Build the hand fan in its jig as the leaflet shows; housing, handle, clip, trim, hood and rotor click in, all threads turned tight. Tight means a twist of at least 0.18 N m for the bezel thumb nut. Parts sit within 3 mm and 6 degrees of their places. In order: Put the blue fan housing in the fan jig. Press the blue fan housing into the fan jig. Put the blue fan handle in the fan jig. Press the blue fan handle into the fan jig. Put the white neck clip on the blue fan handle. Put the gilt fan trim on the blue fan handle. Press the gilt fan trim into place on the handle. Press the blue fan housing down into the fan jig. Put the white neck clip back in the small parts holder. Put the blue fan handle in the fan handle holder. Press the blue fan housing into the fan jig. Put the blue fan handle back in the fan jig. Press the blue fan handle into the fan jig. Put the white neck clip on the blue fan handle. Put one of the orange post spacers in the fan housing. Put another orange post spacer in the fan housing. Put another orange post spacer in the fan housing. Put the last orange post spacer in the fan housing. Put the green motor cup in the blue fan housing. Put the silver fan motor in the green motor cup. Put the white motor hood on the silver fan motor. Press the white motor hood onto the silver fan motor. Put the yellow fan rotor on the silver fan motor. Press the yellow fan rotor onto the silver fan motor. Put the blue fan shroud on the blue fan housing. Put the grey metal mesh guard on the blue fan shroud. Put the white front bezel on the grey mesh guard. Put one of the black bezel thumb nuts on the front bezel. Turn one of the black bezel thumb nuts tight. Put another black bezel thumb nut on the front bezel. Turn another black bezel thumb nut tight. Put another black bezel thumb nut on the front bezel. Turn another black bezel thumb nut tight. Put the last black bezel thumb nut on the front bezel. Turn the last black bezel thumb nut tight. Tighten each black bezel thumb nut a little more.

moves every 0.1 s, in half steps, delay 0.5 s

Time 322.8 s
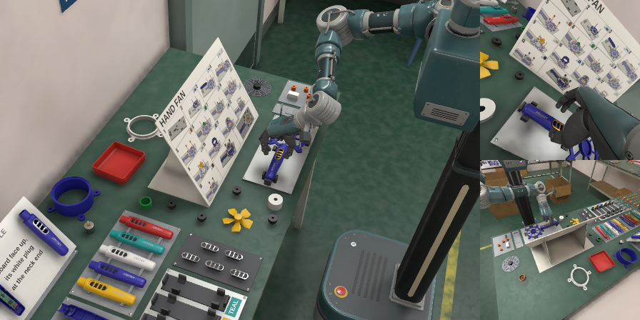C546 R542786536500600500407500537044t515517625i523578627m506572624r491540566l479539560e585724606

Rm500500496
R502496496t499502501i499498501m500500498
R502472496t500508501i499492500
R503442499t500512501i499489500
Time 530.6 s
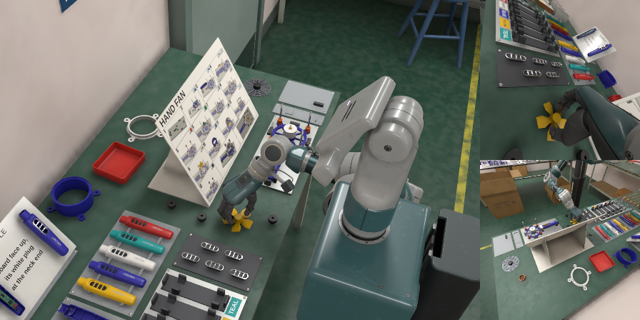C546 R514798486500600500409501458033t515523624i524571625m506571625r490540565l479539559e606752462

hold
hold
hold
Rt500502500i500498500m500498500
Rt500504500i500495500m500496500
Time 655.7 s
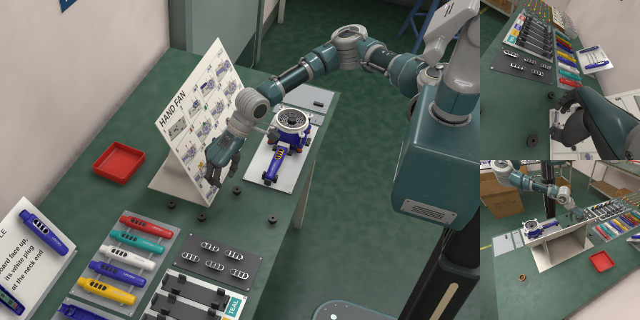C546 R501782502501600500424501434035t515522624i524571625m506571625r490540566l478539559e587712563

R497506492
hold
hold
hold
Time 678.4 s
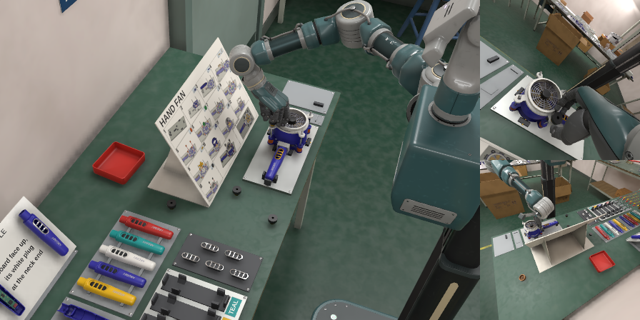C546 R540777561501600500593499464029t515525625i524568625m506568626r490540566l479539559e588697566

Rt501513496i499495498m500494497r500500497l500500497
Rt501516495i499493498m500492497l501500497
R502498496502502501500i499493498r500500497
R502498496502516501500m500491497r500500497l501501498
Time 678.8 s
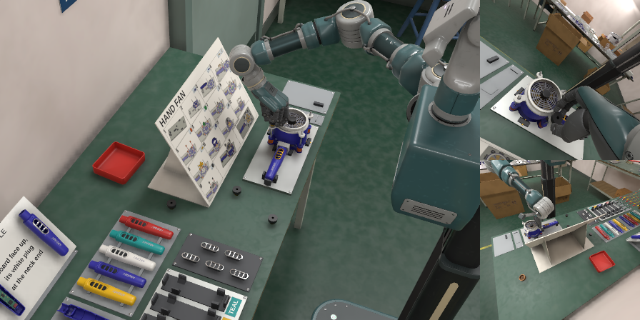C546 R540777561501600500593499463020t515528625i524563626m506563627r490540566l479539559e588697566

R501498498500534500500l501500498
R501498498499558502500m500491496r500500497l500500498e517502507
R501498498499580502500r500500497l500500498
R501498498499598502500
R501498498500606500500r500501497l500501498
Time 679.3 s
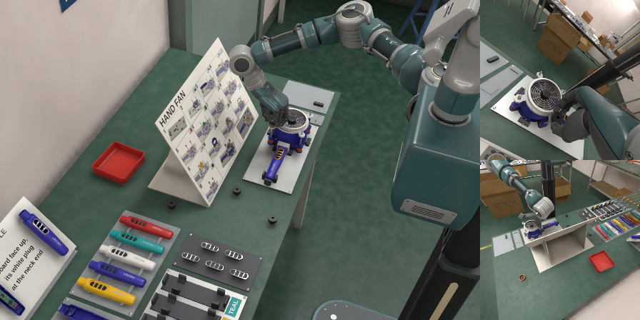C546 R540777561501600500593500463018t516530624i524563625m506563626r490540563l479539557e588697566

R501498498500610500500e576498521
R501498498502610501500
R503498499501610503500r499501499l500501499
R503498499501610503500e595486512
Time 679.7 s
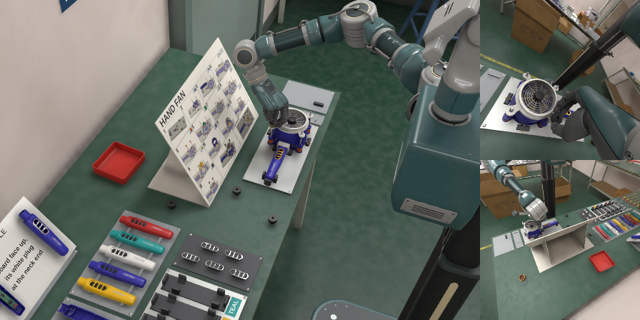C546 R540777561500600500572500431018t515530624i524563625m507563626r490540560l479540554e592698568

R503498499499612502500
R501498498499608502500r500501499
R501498498502592501500
R501498498502576501500
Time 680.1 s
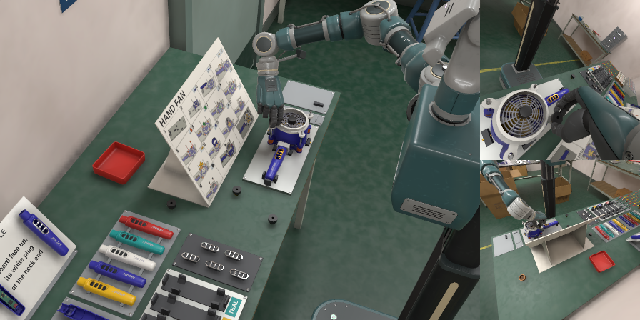C546 R540777561501600501503501400018t515530624i524563625m507563626r490541557l479541552e608698572

R501498498502568501500
R503498499499564502500
R502498496500558500500
R502498496500556500500
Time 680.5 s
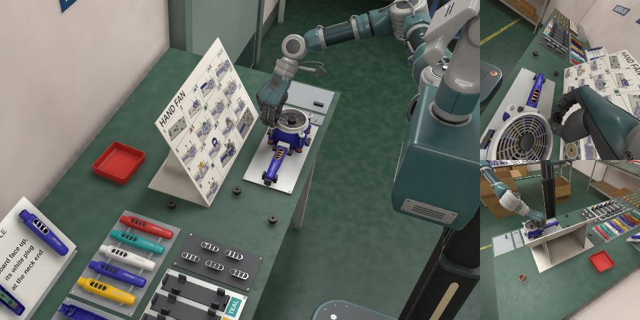C546 R540777561501600500432501427018t515530624i524563625m507563626r490542556l478542551e627695573

R502498496500554500500
R502498496500558500500
R502498496502562501500
R502498496502564501500
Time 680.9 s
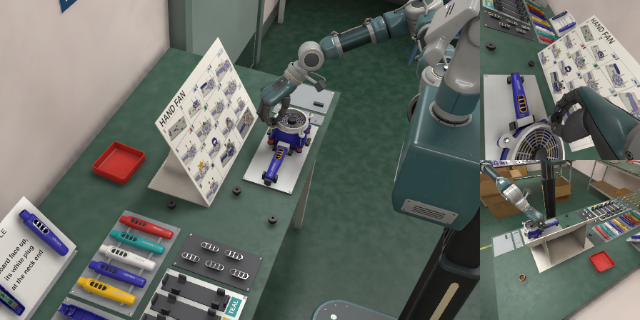C546 R540777561500600500405501469018t515530624i524563625m507563626r490542556l478542551e636693572

R502498496502570501500t503515496r500501500
R501498498500586500500
R501498498500602500500e430516505
R500498496502612501500
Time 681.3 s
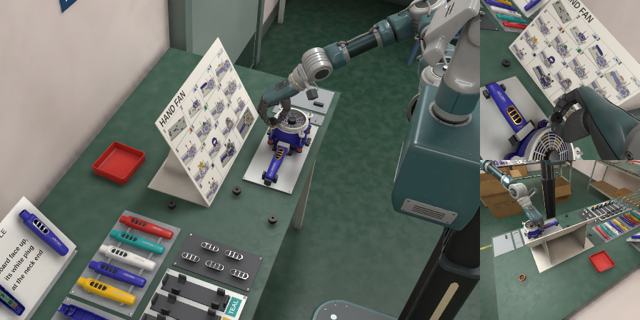C546 R540777561501600500400501508018t515530624i524562625m507563626r490542556l478542551e638693572

R500498496502612501500
R501498498500612500500e400526490
R501498498500610500500
R499498497501604498500
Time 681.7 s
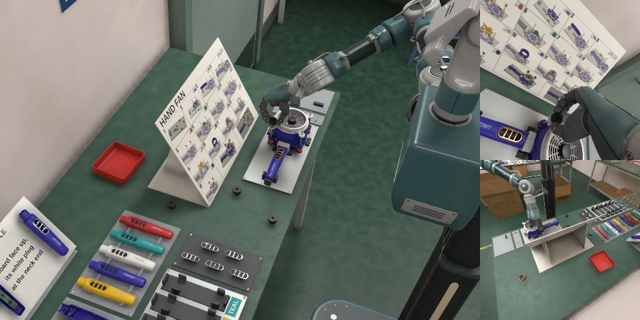C546 R541777561501600500417500556018t516530624i524563625m507563626r490543556l478542551e633696573

R500498496501592498500e432524482
R502498496499570497500
R502498496499546497500
R502498496498524499500
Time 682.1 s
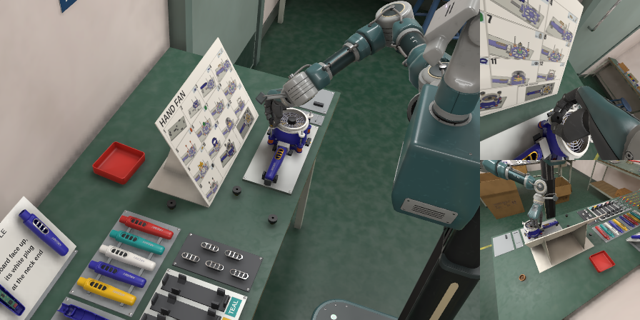C546 R541777561499600500481500598018t516530625i524562625m507563626r490543556l478542551e614700573

R502498496500508500500
hold
hold
Rt502511497i499495499m499494498
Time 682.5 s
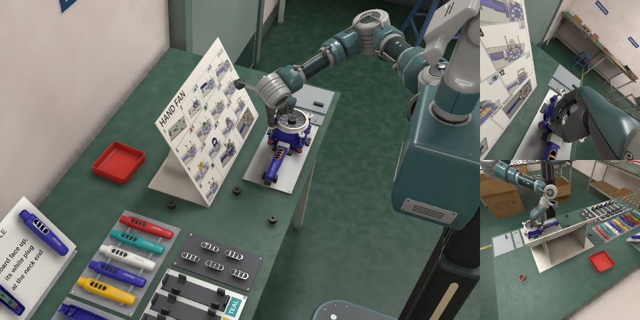C546 R540777561500600501543500590018t515530625i524562625m507563626r490543556l478542551e601705570

Rt500503499i500499499m500498499
Rt500499500i500501500m500501500
Rt500499500i500501500m500501500
Rt500498500i500502500m500502500
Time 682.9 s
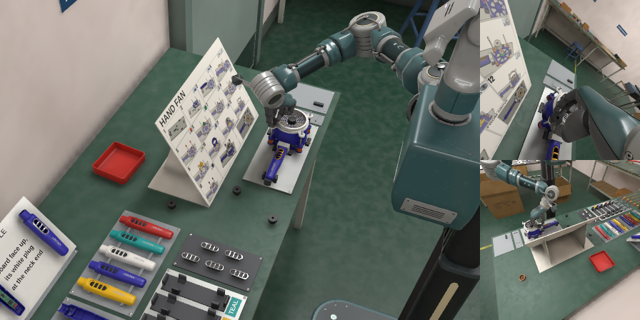C546 R540777561500600500552500585018t516530625i524563625m507563626r490543556l478542551e599706569

Rt500498500i500502500m500502500
Rt500496500i500504500m500504500
Rr500499501l500499501
Rt500498500i499502500r500500503l500498504
Rr500499504l500499503
R501498498500496500500t499500500m500499499r500499503l501499505
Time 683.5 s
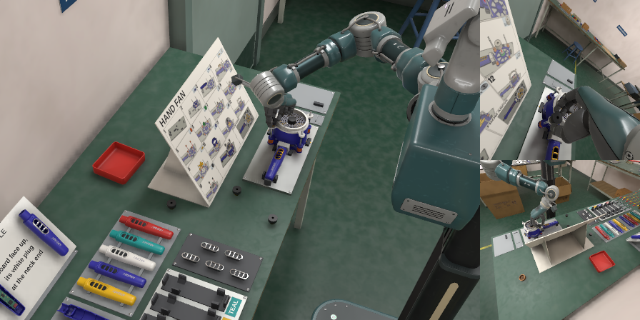C546 R540777561500600500552500585023t516528625i525565625m506566626r490543556l478542551e599706569

R501496498500484500500r500497504l501499504
R501494498500466500500r500498504l501499504
R503496499500440500500t500501500r500498503l500500502e536480513
R503498499500418500500r500500502l500500501
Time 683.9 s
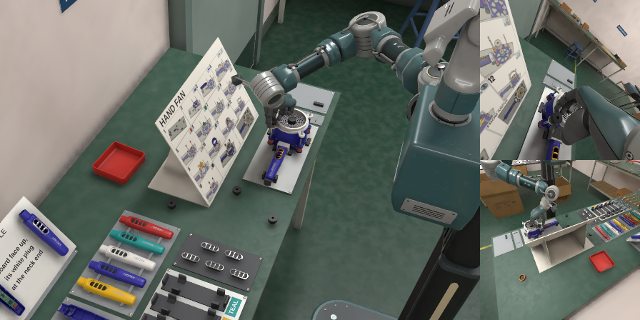C546 R540777561500600500552500585029t516525625i524568626m506569626r490543558l478540554e599706569

R503498499500402500500r500500502l500500501
R503498497500392500500
R502498496500390500500e598470511
R502498496500390500500
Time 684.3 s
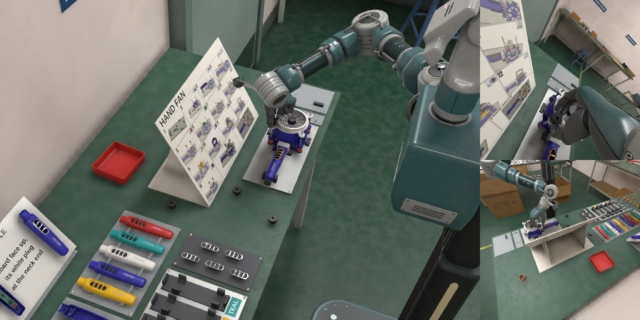C546 R540777561500600500537500593029t515525625i524569626m506568625r490540563l479539558e601705570

R501498498500388500500
R503500499500392500500
R500498500499410502500
R500498500499426502500
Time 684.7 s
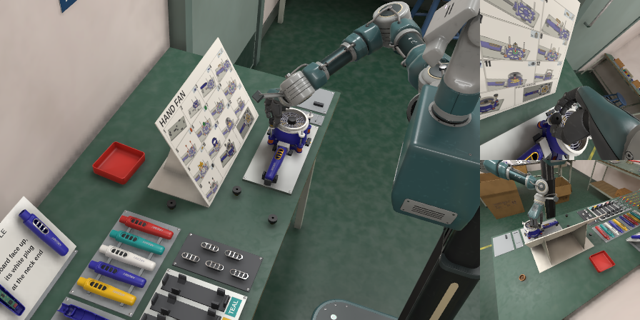C546 R541777561501600500467500595028t515525625i524569626m506568625r490540565l478539560e615700573

R500498500499434502500
R500498500499438502500e506488500
R500498500500442500500
R499498497500444500500
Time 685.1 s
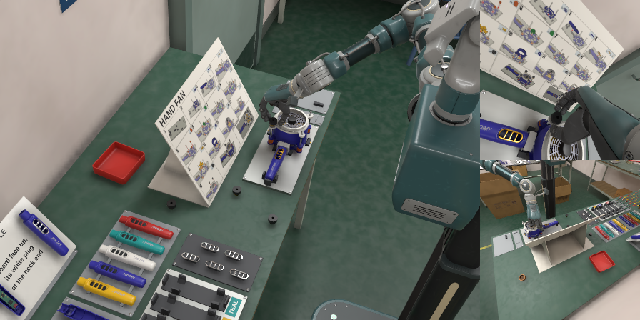C546 R541777561502600501411501545028t515526625i524569626m506568625r490540565l478539560e633695573

R500500496500444500500
R501500498500440500500
R502498496500434500500
R500498496500432500500
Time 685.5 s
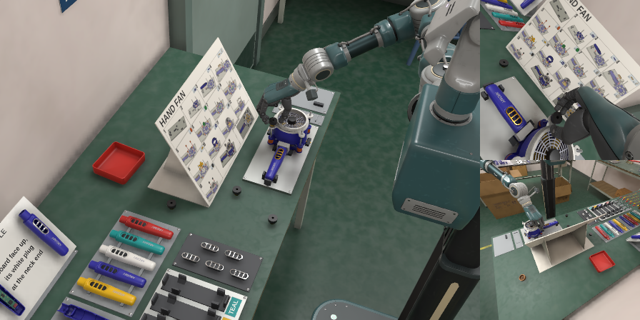C546 R541777561500600500400500501028t515526625i524569626m506568625r490540565l478539560e638693572

R500498496498424499500
R500498496498408499500
R500498496500394500500
R500498496500390500500
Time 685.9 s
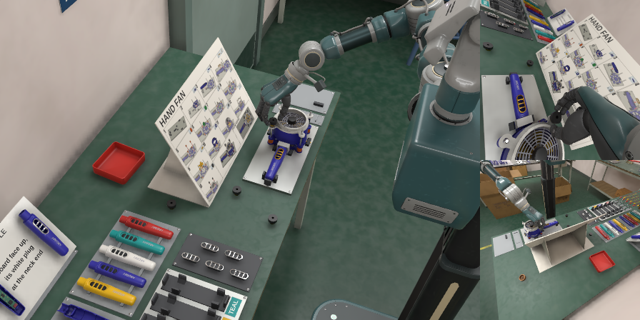C546 R540777562501600501408501461028t515526625i524569626m506568625r490540565l478539560e635692573

R500498496500388500500
R500498496500388500500
R502500496501388498500e402506480
R502500496503388499500
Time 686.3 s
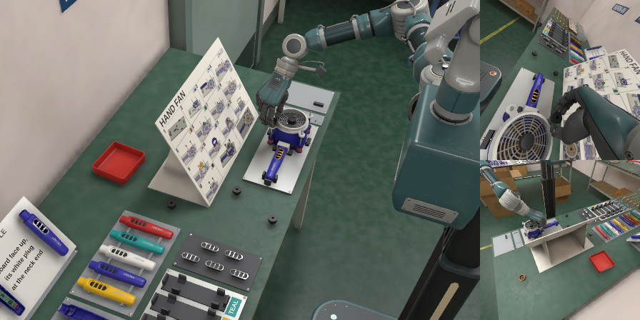C546 R540777562500600500445501416028t515526625i524569626m506568625r490540566l478539560e626695573

R501498498503392499500e421490477
R503498499503400499500
R502498501503416499500
R503502499503438499500
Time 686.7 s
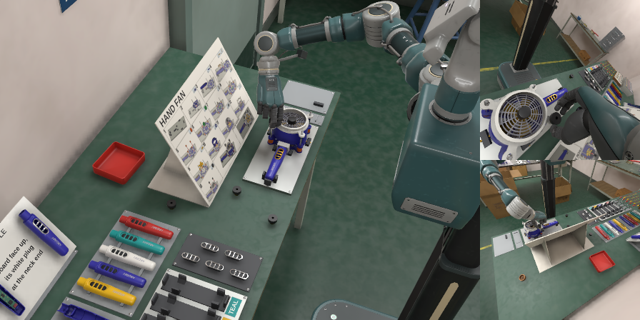C546 R540777561499600499521499402028t515526625i524569626m506568625r490540566l478539560e607700572

R503502499503462499500
R501502498503482499500
hold
R502500496500500500500
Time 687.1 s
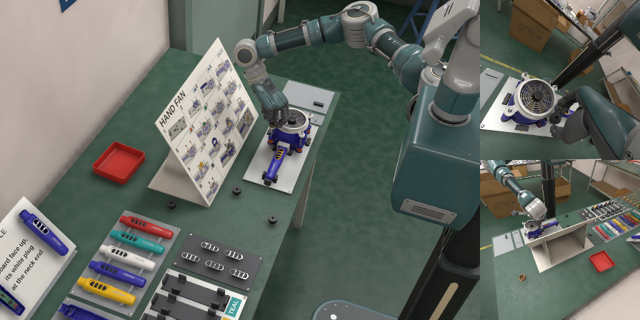C546 R540777561500600499582500442028t515526625i524569626m506568625r490540566l478539560e592698568

hold
Rt500506500i500495500m500495500
hold
Rt500506500i500494500
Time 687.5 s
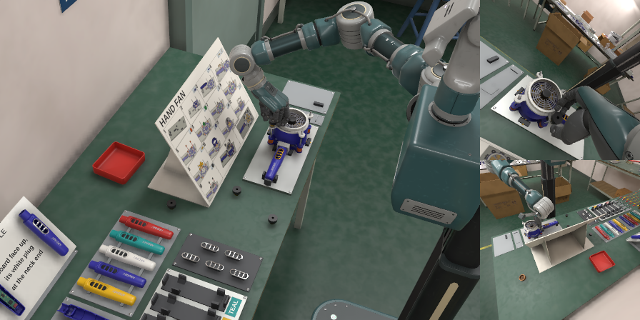C546 R540777561500600500593500464028t515526625i524569626m506568625r490540566l478539560e588698567

Rt500500499i500494500m500495500
Rt500505498i500498499m500499499
Rt501511497i499496498m500497498r500501498l500500498
Rt501517496i499495498m500495498r500500497l501500497
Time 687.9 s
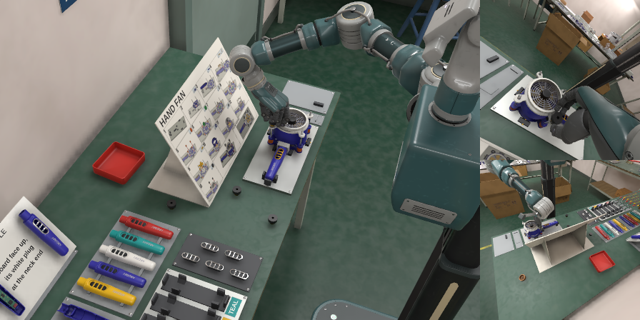C546 R540777561500600500593500463023t515528625i524566626m506566625r490540566l478539560e588698567

Rt501517496i499493498m500494498r500500497
R502496496500506500500t501515496r500500497l501501497
R503498497500522500500r500500497e504500502
R503498499500544500500r500500497l501501498
R501498498502568501500r500500497l500500498
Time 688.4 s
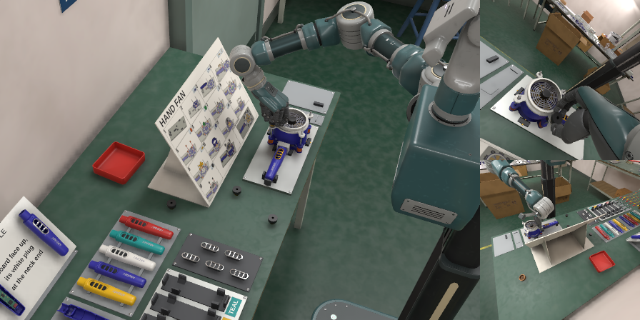C546 R540777561500600500593500463020t515529624i524563625m506563625r490540565l478539559e588698567

R502498496501588503500e541504515
R503498497499602502500t503515496r500501498l500500498
R503498499499608502500
R501498498500610500500e578498520
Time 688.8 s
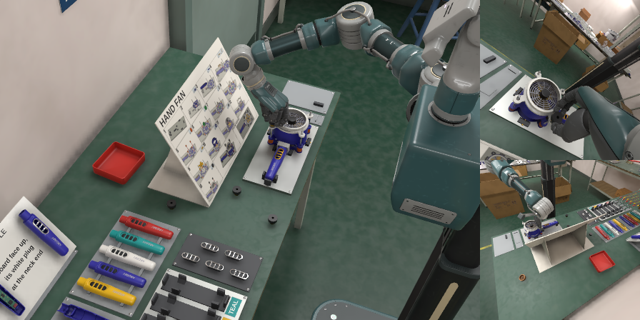C546 R540777561501600500591500457018t515530625i524563625m507563625r490540561l479540555e589698567

R502498496500610500500r499501499l500501499
R502498496499610502500
R503498497501610503500
R503498497501612503500r500501499l500501499e592480504
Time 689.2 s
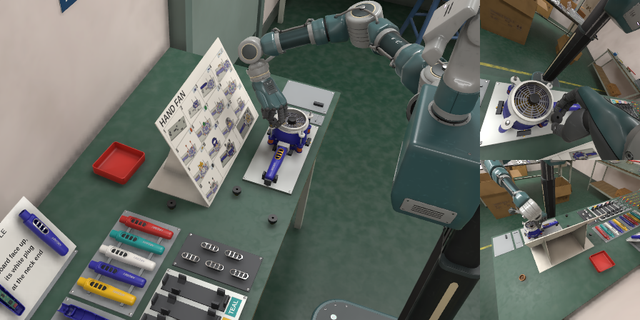C546 R540777561500600501552500415018t515530625i524563625m507563625r490540558l479540553e597699570

R502498496501604503500
R501498498501586503500
R501498498502570501500
R502498496500564500500
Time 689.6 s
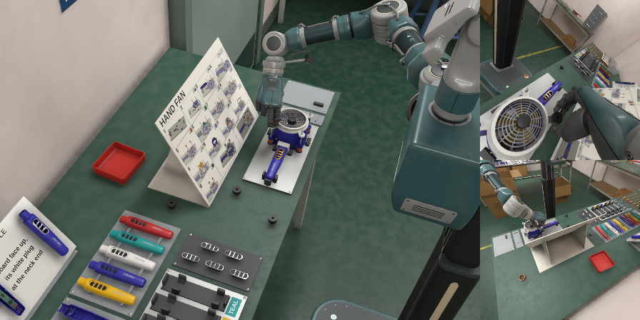C546 R540777561501600500476501403018t515530625i524563625m507563625r490541557l478541552e615698573

R502498496500562500500
R502498496499558502500
R502498496500554500500
R502498496500554500500
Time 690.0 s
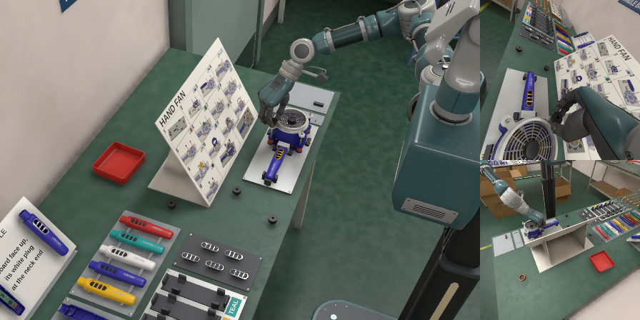C546 R540777562501600501418501443018t515530625i524563625m507563625r490542556l478542551e631694573

R500500496502560501500
R500498496502564501500
R500498496502566501500
R499498497499576502500
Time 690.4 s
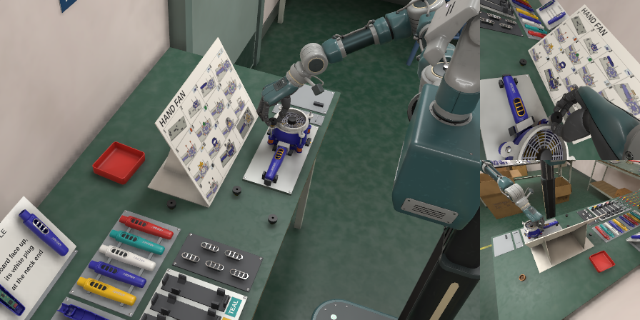C546 R541777561501600500402501483018t515530625i524563625m507563625r490542556l478542551e637693572

R499498497499594502500
R499498497502606501500e424522505
R499498497503612499500
R499498497500612500500e400526495
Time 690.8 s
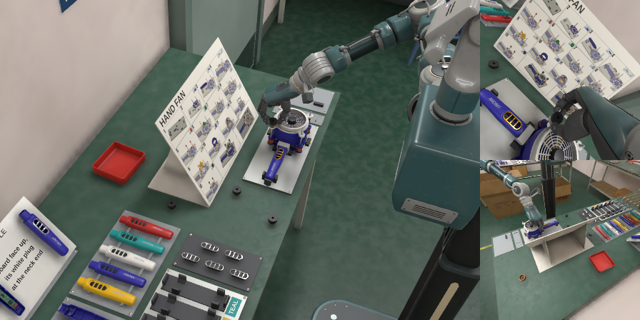C546 R541777561501600500403501523018t515531625i524563625m507564625r490542556l478542551e637694572

R501498498500612500500t504515495m499493497r500501500
R501498498501608498500
R501498498501602498500e421524482
R501498498501584498500
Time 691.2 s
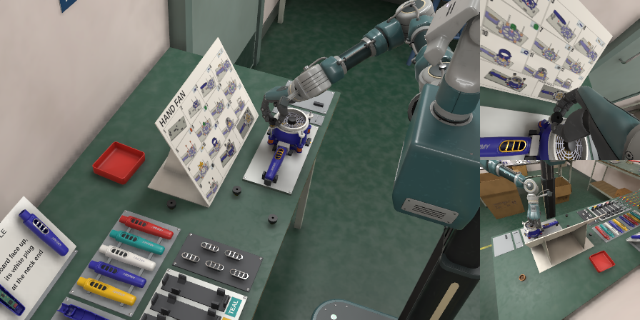C546 R541777561500600500435500576018t515530625i524563625m507564625r490542556l478542551e627698573

R501498498501560498500
R501498498499536497500
hold
hold
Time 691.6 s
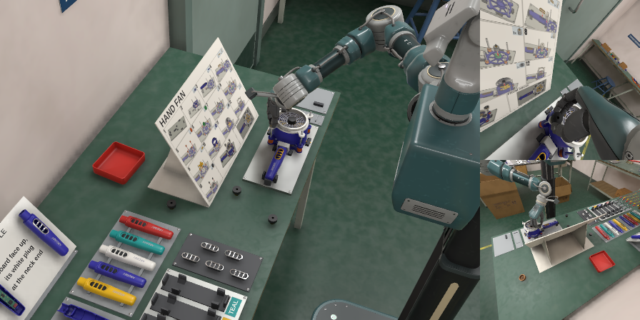C546 R540778561499600500507500600018t515530625i524563625m506563625r490543556l478542551e608704571

R502498496500502500500t502510498i499496499m500496499
Rt501503499i500499499m500499499
Rt500499500i500501500m500501500
R501498498t500499500i500501500m500501500
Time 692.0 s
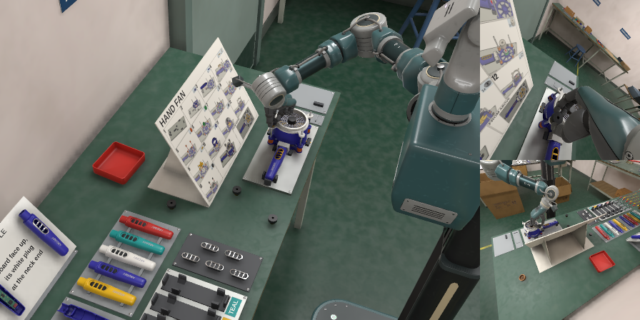C546 R540778561500600501550500586018t516530624i524563625m506563625r490543556l478542551e600707569

Rt500499500i500502500m500502500
Rt500498500i500502500m500502500
Rt500497500i500503500m500503500
Rm500502500
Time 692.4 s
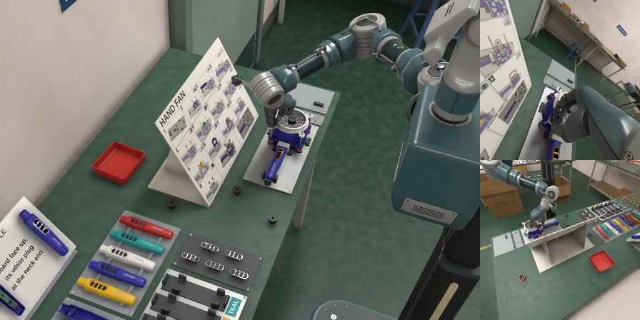C546 R540778561500600500552500585020t515529625i524564625m506564625r490543556l478542551e599707569

Rr500500503l500500503
Rr500499504l500499504
R502498496500498500500r500498507l501498506
R503496497500484500500i499500500l500499503
R503494499500466500500r500500503
R503494499500442500500r500500502l500500502
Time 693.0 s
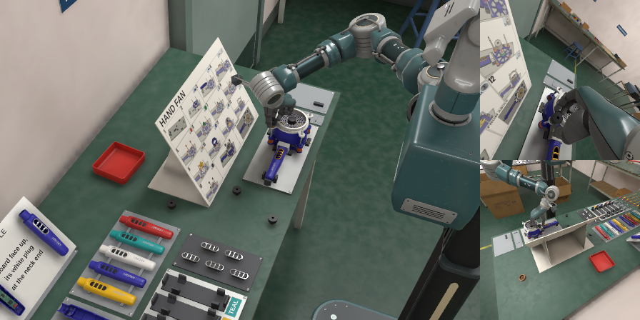C546 R540777561500600500552500585027t515526625i524567625m506568625r490543556l478542551e599707569

R501498498500420500500r500500502e551472517
R501498498502404501500
R501498498502394501500r500499501
R503498497500390500500r500499501l501499501
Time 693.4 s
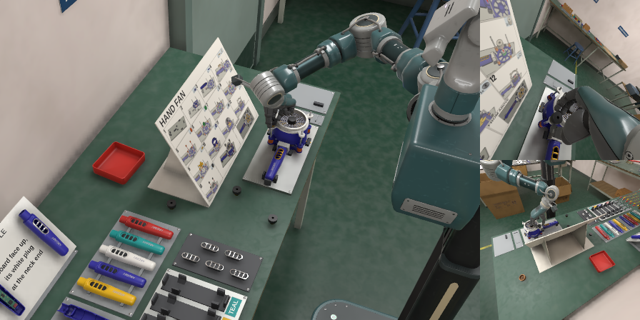C546 R540777561500600500549500587028t515525625i524568625m506568625r490541563l478540557e600706569

R503498499500388500500
R501498498500388500500
R501500498500392500500
R501498498500408500500
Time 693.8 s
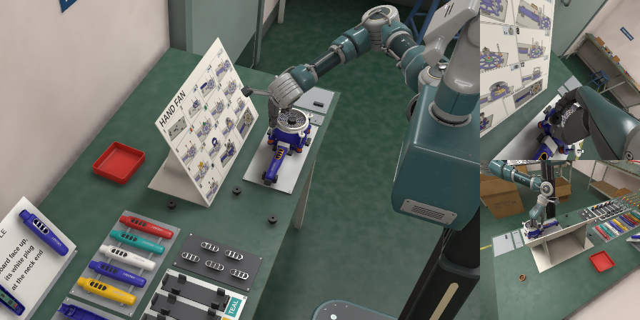C546 R540777561500600500498500600028t515525625i523568625m506568625r490541565l478540558e610702572

R500498500499424502500
R500498500497434501500
R500498500498438499500e508486501
R500498500500442500500
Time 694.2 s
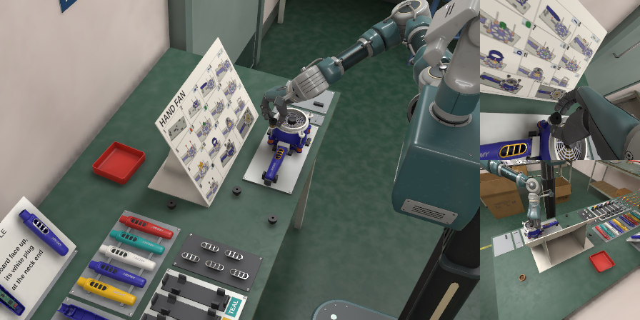C546 R541777561501600500428501569028t515525625i523568625m506568625r490540566l479539559e630697573

R498498499501444503500
R501500498500444500500
R502498496500440500500
R500498496500436500500
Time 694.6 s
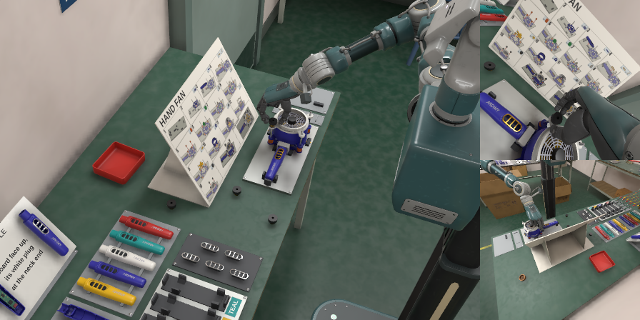C546 R541777561501600500401501517028t515525625i523568625m506568625r490540566l479539559e638694572

R500498496500432500500
R500498496500424500500
R500498494500410500500
R500498496498396499500
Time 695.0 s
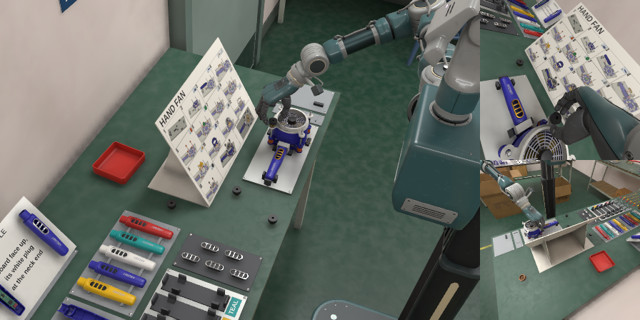C546 R540777562501600500403501477028t515525625i523568625m506568625r490540566l479539559e636693572

R500498496498390499500
R500500496500388500500
R502500496500388500500e402512485
R502498496501388498500
